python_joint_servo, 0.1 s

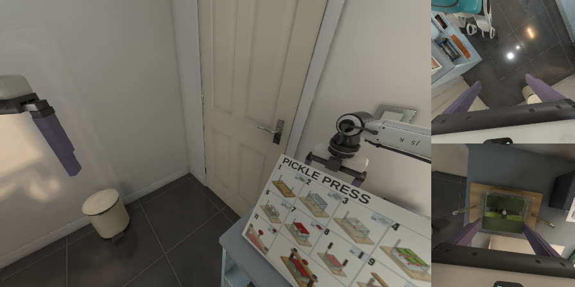R joints 99 49 -103 74 -83 86 69, 548 -359 105, 0 0 -100, -70 -71 0, 118. L joints 149 65 -117 104 -60 111 -124, 360 355 333, 0 0 -100, -29 96 0, 128. Torso joints 388. Base. Camera 160 3 522, 86 3 -51, 3 -100 0
right.servo_j([1.730, 0.854, -1.798, 1.288, -1.440, 1.499, 1.196])
right.gripper.move(0.118)
left.servo_j([2.606, 1.134, -2.045, 1.816, -1.052, 1.936, -2.169])
left.gripper.move(0.128)
torso.move(0.388)
base.move(0.000, 0.000, 0.000)

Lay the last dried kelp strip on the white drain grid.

right.servo_j([1.703, 0.854, -1.802, 1.288, -1.450, 1.470, 1.197])
right.gripper.move(0.116)
